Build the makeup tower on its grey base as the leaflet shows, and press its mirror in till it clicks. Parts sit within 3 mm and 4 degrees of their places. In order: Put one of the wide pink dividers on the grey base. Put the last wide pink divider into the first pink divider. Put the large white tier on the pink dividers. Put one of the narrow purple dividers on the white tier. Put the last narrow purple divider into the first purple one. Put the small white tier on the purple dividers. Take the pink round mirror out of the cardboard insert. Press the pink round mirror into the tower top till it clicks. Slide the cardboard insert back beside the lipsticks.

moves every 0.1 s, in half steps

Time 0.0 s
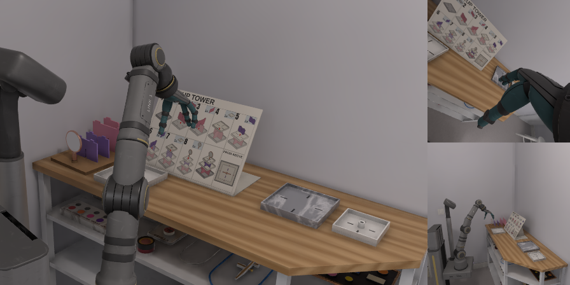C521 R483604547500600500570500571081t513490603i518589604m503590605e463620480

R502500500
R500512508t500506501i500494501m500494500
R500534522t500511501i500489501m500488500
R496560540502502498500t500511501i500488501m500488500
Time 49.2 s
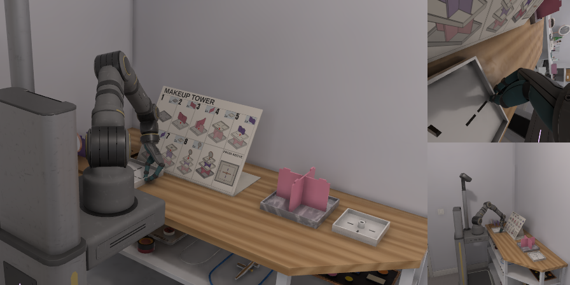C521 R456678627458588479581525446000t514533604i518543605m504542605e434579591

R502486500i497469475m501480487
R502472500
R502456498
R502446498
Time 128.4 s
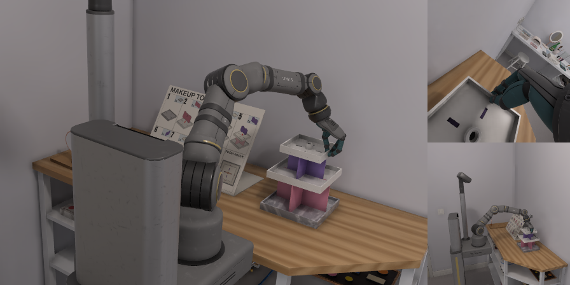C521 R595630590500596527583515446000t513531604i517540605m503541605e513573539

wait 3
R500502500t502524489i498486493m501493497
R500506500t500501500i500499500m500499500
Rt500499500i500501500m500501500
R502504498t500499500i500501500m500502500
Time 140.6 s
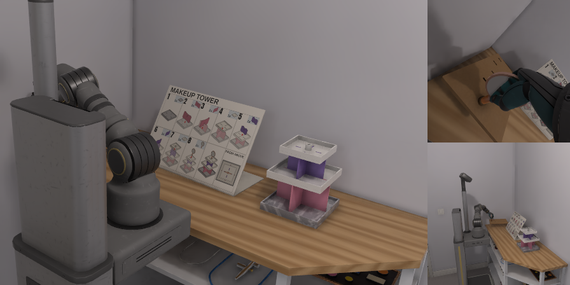C521 R388647655504600505555494583001t513532603i518545604m504546604e418586565

R502498498
Rt503528485i498483491m500491495
hold
hold
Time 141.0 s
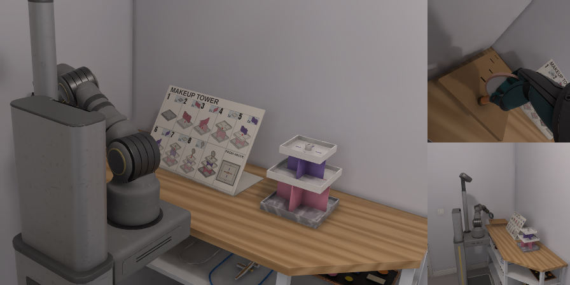C521 R388647655504600505555493583001t513532603i518545603m503546604e418586565

hold
hold
Rt502527486i498484491
hold
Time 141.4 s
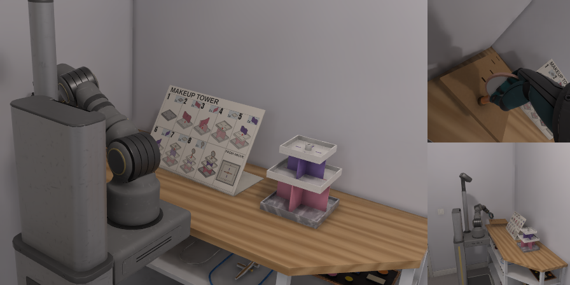C521 R388648655504600505555493583001t513531603i518545603m503546604e418586565

hold
hold
hold
hold
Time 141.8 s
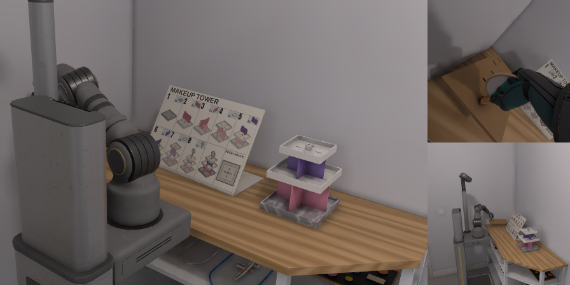C521 R388648655504600505555493583001t513531603i517545603m503546604e418586565

Rt503528485i499483491
hold
hold
hold
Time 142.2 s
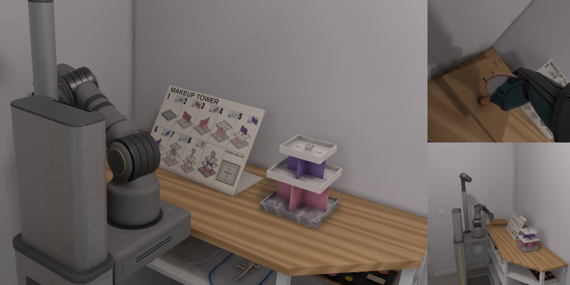C521 R388648655504600505555493583001t513532603i517545603m503546604e418586565

hold
R527490499
R555484498
R590472497500502498500
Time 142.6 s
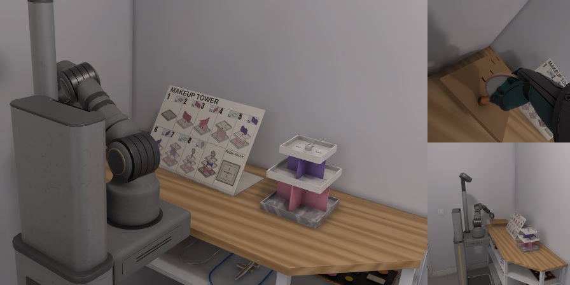C521 R394646654504600505555493583001t513532603i517545603m503546604e419583564

R609468494
R621464495
R626462491500502500500
R626460490
